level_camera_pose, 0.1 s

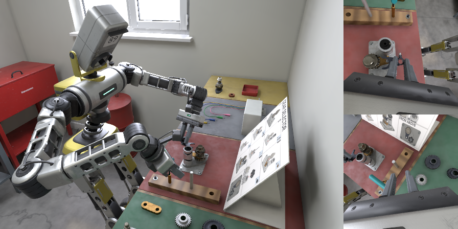R 2 530 558, 52 82 23, 40 0 -91, 26. L 32 591 810, -34 82 -46, -81 0 59, 17. Camera 680, -2 50 87, 100 3 0
R501633390552582523540500409026 L508648453466582454419500559017

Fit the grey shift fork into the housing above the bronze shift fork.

R500633390 L509648452466582454419500559000
